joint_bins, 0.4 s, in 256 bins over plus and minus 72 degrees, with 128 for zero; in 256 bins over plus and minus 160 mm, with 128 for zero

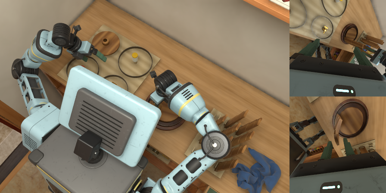R joints 130 20 -103 98 -63 84 -6, 419 -48 1142, -5 1 -100, 98 -19 -6, 36. L joints 77 66 -24 118 105 -102 71, 392 310 1217, 25 -42 -87, 26 -84 48, 110. Torso joints 492. Base. Camera 22 -234 2292, 30 21 -93, 57 -82 0

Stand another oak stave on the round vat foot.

132 147 122 128 128 126 134 83 128 128 128 128 128 128 128 255 127 128 128 128
